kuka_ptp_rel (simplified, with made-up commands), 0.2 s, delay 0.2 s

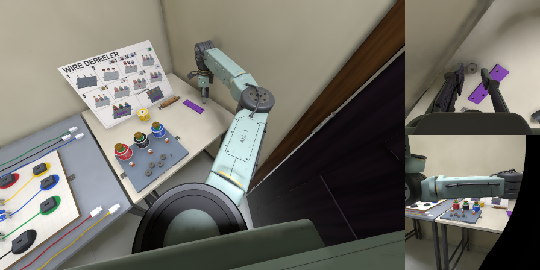R joints 42 92 -87 62 -90 94 -54, 864 -129 824, 0 0 -100, -96 28 0, 36. Torso joints 617. Base. Head -10 54. Camera 228 -12 1337, 58 -10 -81, -17 -99 0

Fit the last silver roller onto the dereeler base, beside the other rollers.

PTP_REL {A1 0.00, A2 -0.67, A3 -0.45, A4 0.04, A5 -0.38, A6 -0.69, A7 0.01}
